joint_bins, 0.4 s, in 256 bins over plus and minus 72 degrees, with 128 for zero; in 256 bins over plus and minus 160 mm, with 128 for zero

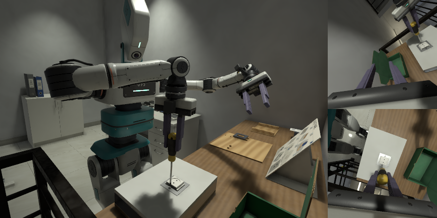R joints 99 30 -84 95 -81 99 -35, 461 -118 1051, 0 0 -100, 98 20 0, 33. L joints 89 47 -70 75 -58 59 -83, 639 141 1184, 39 -78 -48, -81 -5 -58, 50. Torso joints 389. Base. Camera 784 -521 1296, -66 72 -23, 73 68 4

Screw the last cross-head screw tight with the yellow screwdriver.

125 128 131 129 126 129 38 45 127 128 128 128 128 128 128 100 130 128 128 128
